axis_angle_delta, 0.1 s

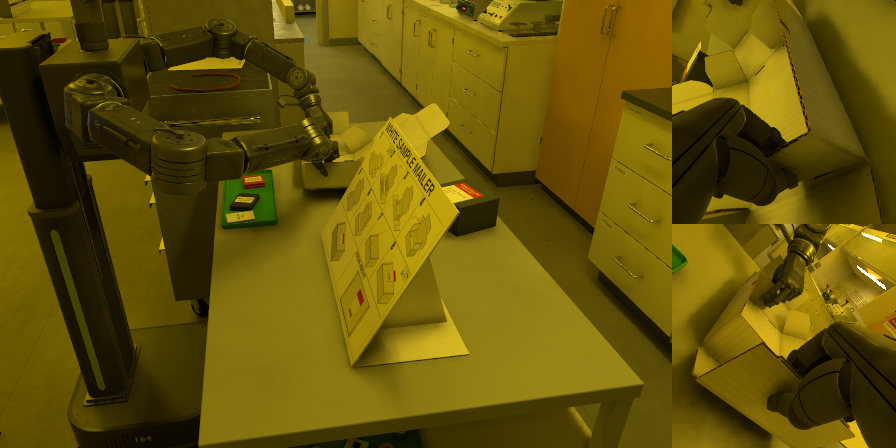R 555 -147 83, 25 26 -93, 19 93 31, 0, tips 12 34 103, 20 42 105, 5 44 105, -9 36 47, -18 35 43. L 579 148 33, 17 3 -99, -20 98 0, 0, tips 9 -35 103, 20 -40 105, 5 -46 105, -9 -36 47, -18 -36 42. Base. Camera 404 -1365 621, 12 86 -49, 99 -15 -2

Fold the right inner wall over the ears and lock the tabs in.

right position: 0.1 1.3 1.0; rotation: 0.96 -0.25 0.16 8.0; thumb: 0.8 3.7 -2.5; index: -0.5 -1.8 -1.1; middle: -0.2 -2.1 -1.4; ring: -0.1 0.0 -0.1; little: 0.0 0.0 0.0
left position: 0.0 0.1 -0.4; rotation: 0.65 -0.76 0.02 0.4; thumb: 1.7 -3.9 -3.1; index: -0.6 1.7 -1.0; middle: -0.2 2.6 -2.0; ring: 0.0 0.1 0.0; little: 0.0 0.0 0.0
base: 0.0 0.0 0.0
